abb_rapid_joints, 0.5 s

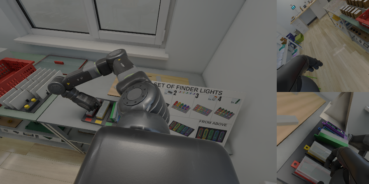R joints 65 64 -82 91 -88 108 34, 326 -421 38, -1 -11 -99, -100 7 0, 19, tips 17 23 106, 17 69 106, 7 45 63, -10 43 56, -22 41 51. L joints 113 24 -57 78 69 -111 45, 517 141 524, 0 0 -100, -100 0 0, 96, tips 15 12 123, 21 -106 124, 4 -106 125, -13 -107 122, -28 -104 102. Torso joints 291. Base. Head -81 47. Camera 23 -79 601, 7 -68 -73, -99 -15 4
T_ROB_R: MoveAbsJ [65.2,64.0,-81.9,90.7,-87.7,108.3,34.1], vmax, fine, tool0;
T_ROB_R: g_MoveTo 19.5;
T_ROB_R: Set_thumb [17.0,22.5,105.9];
T_ROB_R: Set_index [17.1,69.3,106.4];
T_ROB_R: Set_middle [6.6,44.6,63.0];
T_ROB_R: Set_ring [-9.8,42.8,56.1];
T_ROB_R: Set_little [-21.6,41.5,50.6];
T_ROB_L: MoveAbsJ [112.9,24.5,-56.8,78.0,68.6,-111.4,45.0], vmax, fine, tool0;
T_ROB_L: g_MoveTo 96.0;
T_ROB_L: Set_thumb [15.1,12.0,123.1];
T_ROB_L: Set_index [21.1,-105.7,124.2];
T_ROB_L: Set_middle [4.0,-106.2,125.3];
T_ROB_L: Set_ring [-12.5,-106.9,121.5];
T_ROB_L: Set_little [-28.1,-104.4,102.2];
Set_torso [291.0];
Set_base [0.0,0.0,0.0];
Set_head [-81.3,46.9];

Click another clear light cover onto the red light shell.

T_ROB_R: MoveAbsJ [65.7,64.6,-81.5,91.8,-87.2,109.1,34.7], vmax, fine, tool0;
T_ROB_R: g_MoveTo 4.0;
T_ROB_R: Set_thumb [17.9,32.6,103.2];
T_ROB_R: Set_index [18.5,57.2,103.8];
T_ROB_R: Set_middle [6.6,44.3,63.3];
T_ROB_R: Set_ring [-9.9,43.0,56.0];
T_ROB_R: Set_little [-21.2,41.5,50.5];
T_ROB_L: MoveAbsJ [113.0,24.4,-56.8,77.9,68.6,-111.4,44.9], vmax, fine, tool0;
Set_base [0.1,0.1,0.0];
